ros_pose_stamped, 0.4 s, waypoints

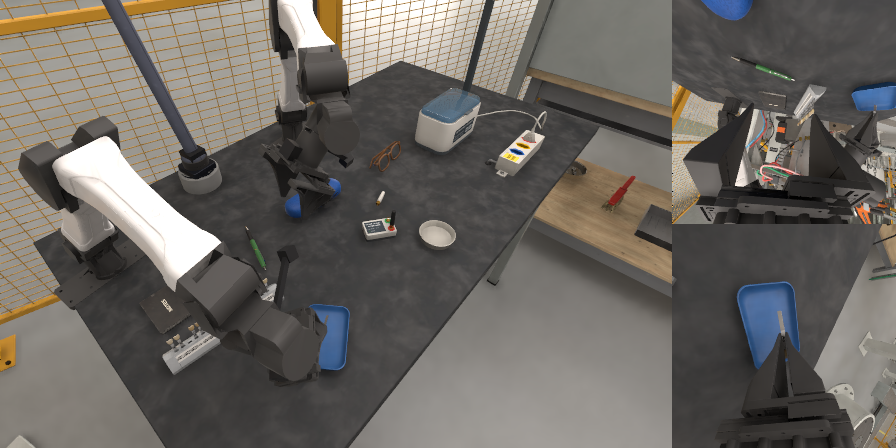R 526 -177 51, 31 45 -84, 71 47 52, 5. L 349 -20 125, -23 -59 -78, 95 -31 -5, 75. Camera 718 -403 604, -40 57 -72, 82 58 0
right_pose: {position: {x: 0.5264, y: -0.1766, z: 0.0513}, orientation: {x: 0.429, y: 0.857, z: 0.282, w: 0.042}}
right_gripper: {position: 0.0051}
left_pose: {position: {x: 0.3492, y: -0.0202, z: 0.1248}, orientation: {x: 0.757, y: 0.561, z: -0.285, w: 0.177}}
left_gripper: {position: 0.0750}

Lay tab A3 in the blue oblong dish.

right_pose: {position: {x: 0.5266, y: -0.1749, z: 0.0255}, orientation: {x: 0.429, y: 0.858, z: 0.281, w: 0.041}}
right_gripper: {position: 0.0000}
left_pose: {position: {x: 0.3492, y: -0.0203, z: 0.1246}, orientation: {x: 0.757, y: 0.561, z: -0.285, w: 0.177}}
